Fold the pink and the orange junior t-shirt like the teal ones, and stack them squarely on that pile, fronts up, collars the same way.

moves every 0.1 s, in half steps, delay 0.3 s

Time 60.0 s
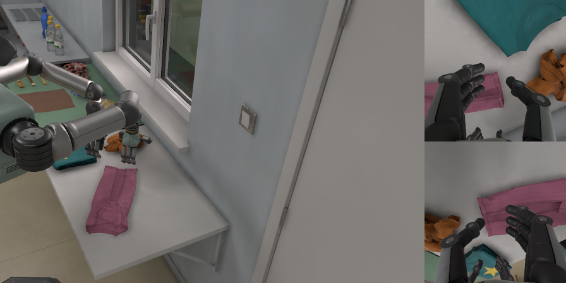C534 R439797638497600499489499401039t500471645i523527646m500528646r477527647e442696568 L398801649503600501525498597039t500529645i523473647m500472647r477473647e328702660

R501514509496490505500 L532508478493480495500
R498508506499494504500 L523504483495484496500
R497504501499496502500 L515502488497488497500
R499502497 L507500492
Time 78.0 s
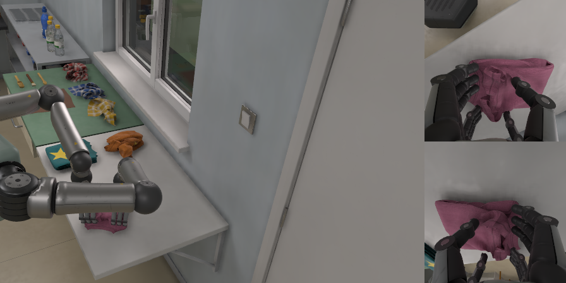C534 R440814562492597522500522403059t500461645i523537647m500538647r477538647e470716483 L410814562508597522500478598059t500539645i523462646m500462647r477462647e368702593

hold
hold
hold
hold
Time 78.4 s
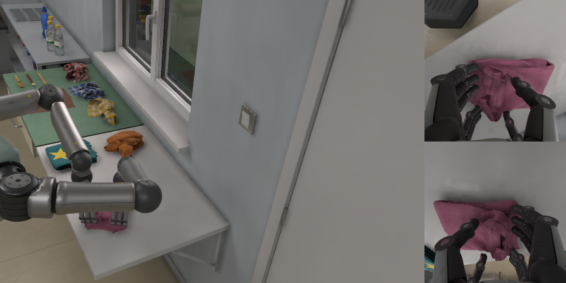C534 R440815562493598521500521402059t500461645i523537647m500538647r477538647e470716484 L410814562508597521500479598059t500539645i523462646m500462647r477462647e367702594

hold
hold
hold
hold
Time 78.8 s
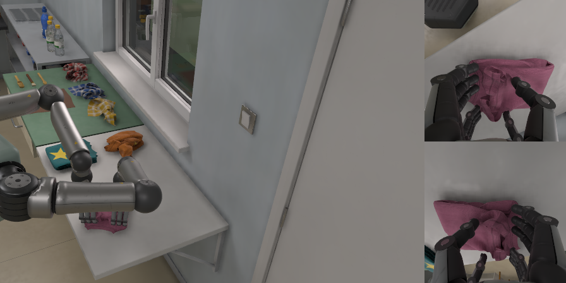C534 R440815562493598521500521402059t500461645i523537647m500538647r477538647e470716484 L410814562508597521500479598059t500539645i523462646m500462647r477462647e367702594

hold
hold
hold
hold
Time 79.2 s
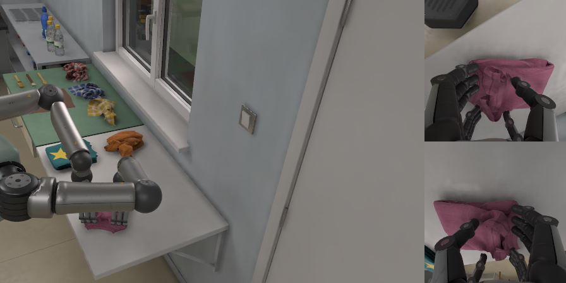C534 R440815562493598521500521402059t500461645i523537647m500538647r477538647e470716484 L410814562508597521500479598059t500539645i523462646m500462647r477462647e367702594

hold
hold
hold
hold
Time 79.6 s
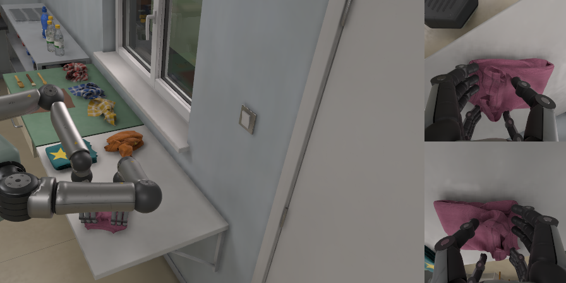C534 R440815562493598521500521402059t500461645i523537647m500538647r477538647e470716484 L410814562508597521500479598059t500539645i523462646m500462647r477462647e367702594

hold
hold
hold
hold
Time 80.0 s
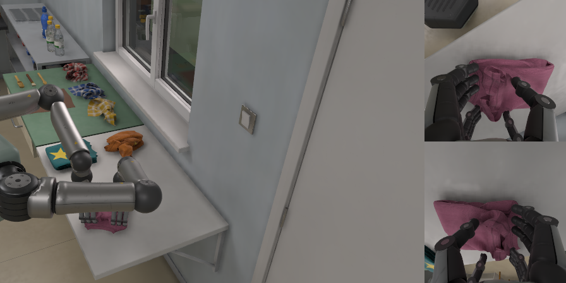C534 R440815562493598521500521402059t500461645i523537647m500538647r477538647e470716484 L410814562508597521500479598059t500539645i523462646m500462647r477462647e367702594

hold
R497498501496500500500 L498500499494500500500
R497498501491502501500 L499500502489500500500
R497498503485502501500 L500500504485500499500
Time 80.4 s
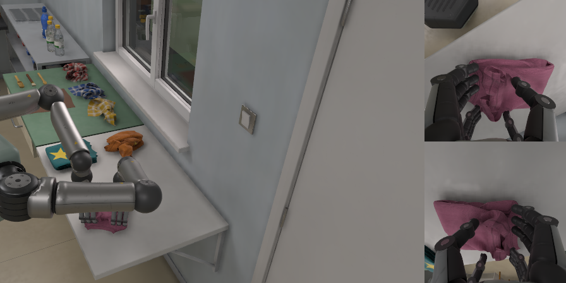C534 R440815562493598521500521402059t500461645i523537647m500538647r477538647e470716484 L410814562508597521500479598059t500539645i523462646m500462647r477462647e367702594

R497500501478500501500 L499500502479500499500
R497502497475500499500 L498502495475502499500
R497502490473500498500 L498502489472502500500
R497500480478500501500 L499502478477500500500e479510522
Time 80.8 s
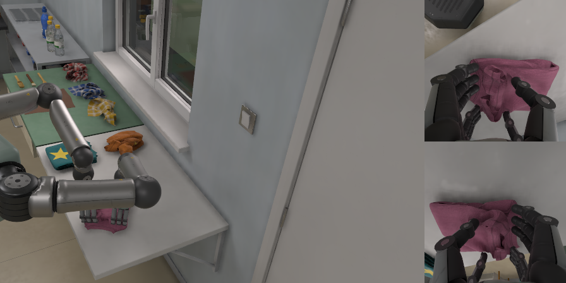C534 R440815562492599513500513401059t500461645i523537647m500538647r477538647e469715488 L410815563508599513500487599059t500539645i523462646m500462647r477462647e364702598

R498500471485500501500e493490519 L500502472485500499500
R500502466492500499500e500484506 L497500467492500499500
R500502466494500498500e501480498 L496500464
R500500466e505486487 L495502466497500501500
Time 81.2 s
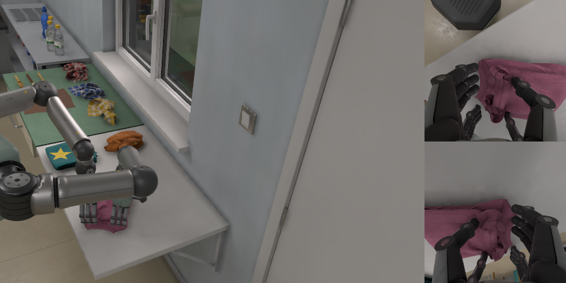C534 R439815559491600496499496400059t500460645i523537647m500538647r477538647e466714498 L410816559508600495500505600059t500539645i523462646m500462647r477462647e358705605

R497500467497500501500e506492483 L497502467
R497502467e509502482 L497502467498500499500
R499502468 L497500467
R500502466 L497500467
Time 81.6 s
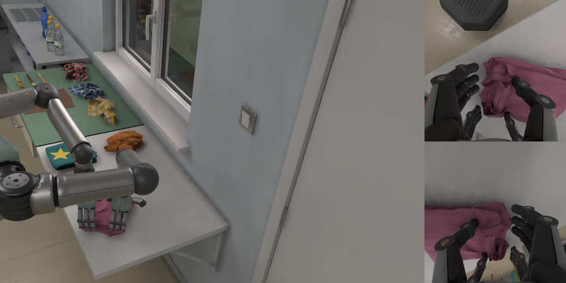C534 R440816552492599492499492400059t500460645i523537647m500538647r477538647e466710497 L410816552507599492500508600060t500539645i523462646m500462647r477462647e359706603

R500502466 L497502467
R497500467 L495502466
R497498469 L497500469
R500490472 L496490471
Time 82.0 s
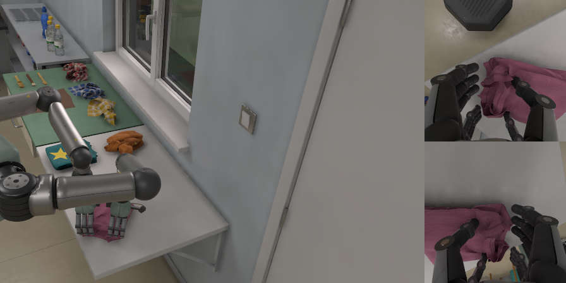C534 R440817545492599491499491400059t500460645i523537647m500538647r477538647e468710491 L410816545508599491501509600060t500539645i523462646m500462647r477462647e362708600

R499480478 L497480480
R497472490 L497472490
R496470500501500498500 L497468501
R496468511503500499500 L498468512503500499500
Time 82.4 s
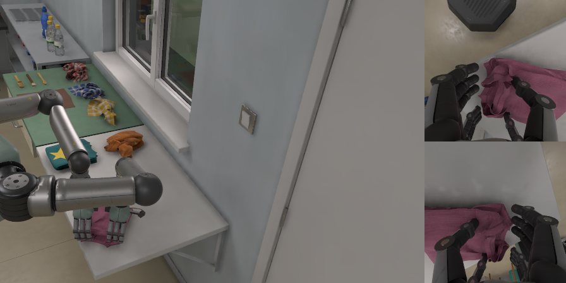C534 R440816538492599492499491400059t500460645i523537647m500538647r477538647e470710485 L410816538508599491501509600060t500539645i523462646m500462647r477462647e365709597

R499470515 L499470515504500500500
R500474513502500501500 L498476512
R498478512504500501500 L498478512502500501500
R497484509 L497484509502500501500
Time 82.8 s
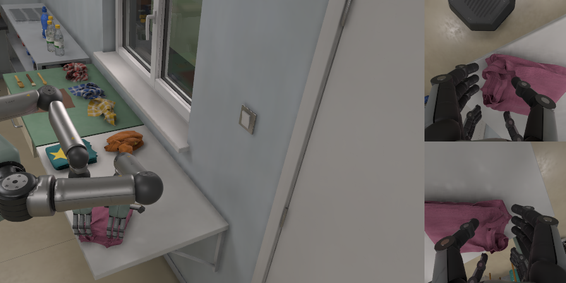C534 R440809539492599493499493400059t500460645i523537647m500538647r477538647e470707483 L410809539508599492501508600060t500539645i523462646m500462647r477462647e365705597

R497488508 L497488508
R497492503501500498500
hold
hold
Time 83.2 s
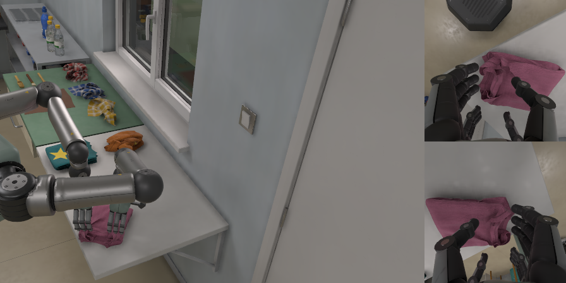C534 R440805541491599494499494400059t500460645i523537647m500538647r477538647e470705483 L410805541508600494501506600060t500539645i523462646m500462647r477462647e364701598

hold
Li500509501m500510501r500510501
Li500506502m500507502r500507502
Li500506502m500507502r500507502
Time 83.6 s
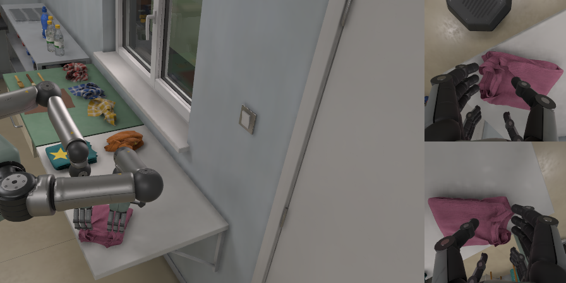C534 R440805542492600495499495400059t500460645i523537647m500538647r477538647e470704483 L410805542508600494501506600060t500539645i523462646m500462647r477462647e363701598

Li500508501m500508501r500508501
Li500509501m500510500r500510500
Li500510500m500510500r500511500
Li500510499m500511499r500511499
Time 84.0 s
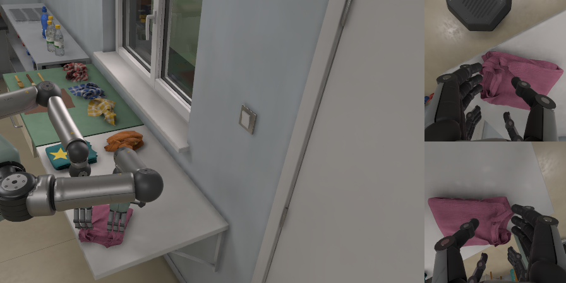C534 R440805542492600495499495400059t500460645i523537647m500538647r477538647e470704483 L410805542508600494501506600053t500539645i523468648m500469649r477469649e363701598

Li500511499m500511499r500511499
Li500511498m500511498r500510498
Li500509499
Li500506499r500504499
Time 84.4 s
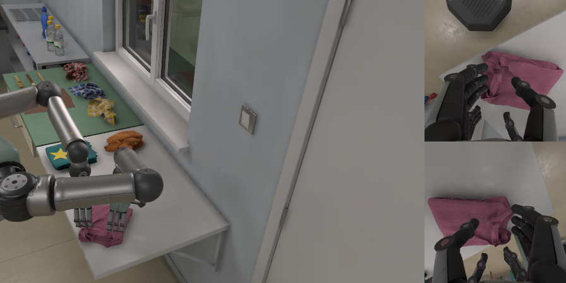C534 R440805542492600495499495400059t500460645i523537647m500538647r477538647e470704483 L410805542508600494501506600041t500539645i523480648m500481648r477481648e363701598

hold
L497498501
R491498495500502500500 L498494510500502500500
R484498490500506500500 L499492521498506499500
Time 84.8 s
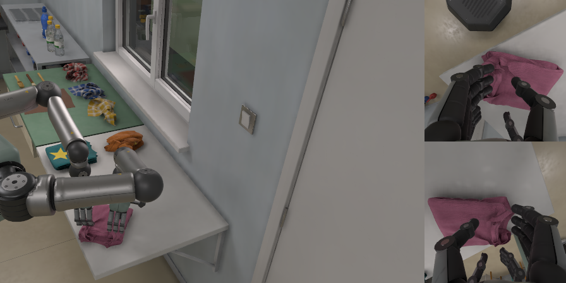C534 R440805542492600495499495400059t500460645i523537647m500538647r477538647e470704483 L410805542508600494501506600032t500539645i523489647m500490647r477489647e363701598

R475500487500510500500 L499490536496510499500
R468500484500512500500 L499490549496512500500
R463498484497514501500 L501490562494514500500e464486534
R461498485497514501500 L503492572492514499500
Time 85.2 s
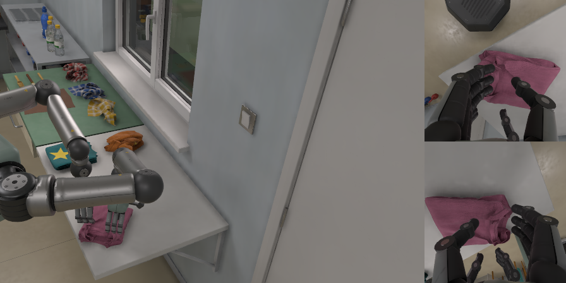C534 R438805540492600495496495400059t500460645i523537647m500538647r477538647e471704483 L410804545508599493504507600032t500539645i523490647m500490647r477490647e362700600

R465500491498508499500e496494516 L504498576491508501500
R471506498496504499500e494490528 L506508577491504501500
R474512514497500497500e486486548 L505522572491502501500
R476518525497500497500e480496559 L505534566491500501500
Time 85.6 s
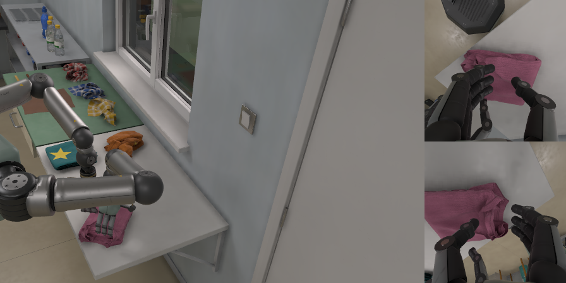C534 R431805537491599495487494401059t500460645i523537647m500538647r477538647e471706482 L411803559507599487513512598032t500539645i523490647m500490647r477490647e354698607

R481518529497500497500 L505536555493500502500
R484518526497500497500 L504534542496500500500
R488514521497500497500 L502526529496500499500
R493508514 L500520517
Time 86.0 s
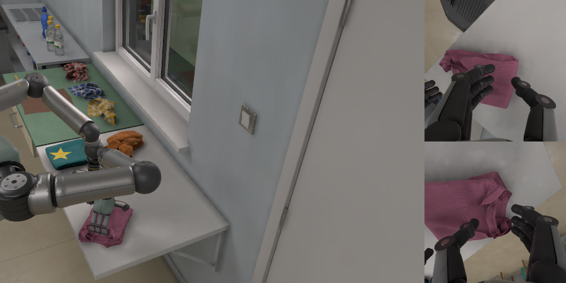C534 R426808541493599492486491401059t500460645i523537647m500538647r477538647e468703491 L413808574505598480514519597032t500539645i523490647m500490647r477490647e348701613

R495502507 L499510508
R497500501 L499502502500500500500
hold
hold
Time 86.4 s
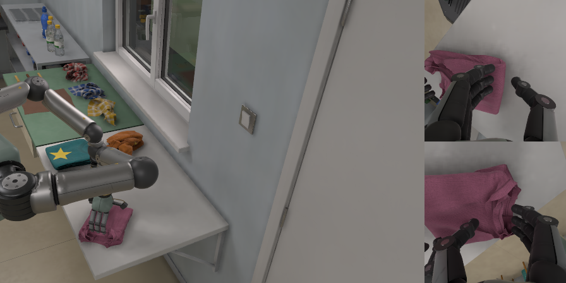C534 R424811545494599490486490402059t500460645i523537647m500538647r477538647e465705499 L414814580505597477514522597032t500539645i523490647m500490647r477490647e347705614

hold
hold
hold
hold
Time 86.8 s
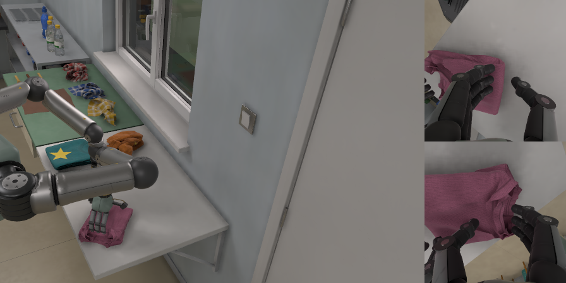C534 R424811545494599491486490402059t500460645i523537647m500538647r477538647e465706499 L414814580505597477514522597032t500539645i523490647m500490647r477490647e347705614

hold
hold
hold
hold
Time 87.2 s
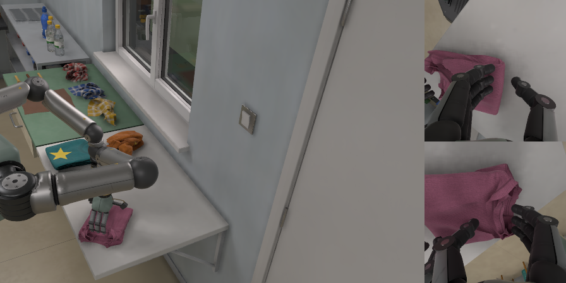C534 R424811545494599491486490402059t500460645i523537647m500538647r477538647e465706499 L414814580505597477514522597032t500539645i523490647m500490647r477490647e347705614

hold
L497500497
L498510495
L500518496
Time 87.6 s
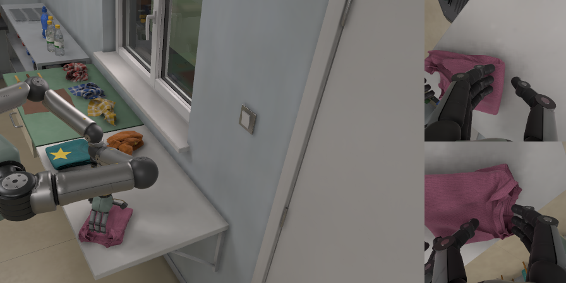C534 R424811545494599491486490402059t500460645i523537647m500538647r477538647e465706499 L414814580505597477514522597032t500539645i523490647m500490647r477490647e347705614

L500520496
L500518496
L499512497
L499506497
